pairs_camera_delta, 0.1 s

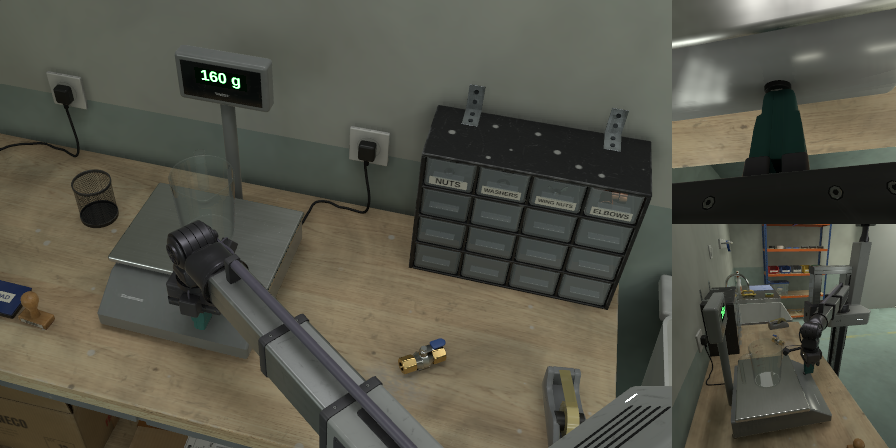R -239 168 1401, -2 73 68, 96 20 -18, 0. Base. Camera 1166, 2 -73 -69

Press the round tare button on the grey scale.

position x=+0 y=+3 z=+3 | base forward=+0 left=+0 turn_left=+0.0
